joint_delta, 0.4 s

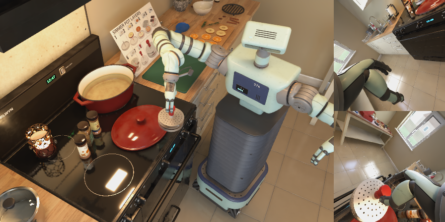R joints 114 76 -75 106 120 -79 52, 524 -157 1138, 1 0 -100, 86 50 1, 23, tips 14 21 104, 20 58 106, 5 55 105. L joints -6 78 63 125 142 -122 54, 325 418 1105, 0 0 -100, -96 28 0, 62, tips 13 -2 104, 20 -77 106, 5 -76 105. Torso joints 203. Base. Camera 1185 399 1996, -53 -46 -71, -66 75 1

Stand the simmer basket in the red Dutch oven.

R524566487503512443569485t501524491i497482494m500492497 L499500501501500500500500t501501501i500500500m500500500 B500500500
